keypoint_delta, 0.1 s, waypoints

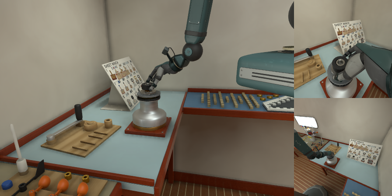R 1 209 848, -63 76 -14, -23 -1 97, 46, tips 15 5 124, 15 89 126, 6 43 72. Base. Camera 408, -1 30 95, 100 4 0

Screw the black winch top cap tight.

R465481494591548515546534505t500500500i500500500m500501502 B500500500
